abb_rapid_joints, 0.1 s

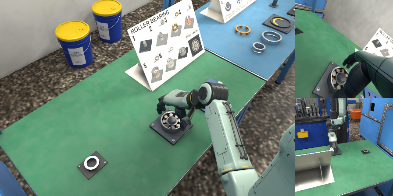R joints 33 -10 111 21 -71 -36, 464 -145 61, 0 0 -100, 100 3 0, 96, tips 19 -1 149, 31 114 150, 8 114 150, -14 50 70. Torso joints 750. Camera 108 288 818, 50 -43 -76, -64 -77 1
MoveAbsJ [32.9,-9.5,111.4,21.5,-71.2,-36.3], vmax, fine, tool0;
g_MoveTo 96.3;
Set_thumb [19.5,-1.4,148.8];
Set_index [31.0,113.7,149.8];
Set_middle [8.1,114.4,149.7];
Set_ring [-13.8,50.4,69.8];
Set_torso [750.1];

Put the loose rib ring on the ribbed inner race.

MoveAbsJ [29.2,-10.1,116.1,19.1,-74.0,-31.2], vmax, fine, tool0;
g_MoveTo 103.2;
Set_thumb [19.5,-5.0,149.0];
Set_index [31.1,116.7,149.8];
Set_middle [8.1,117.4,149.7];
Set_ring [-13.8,49.4,76.8];
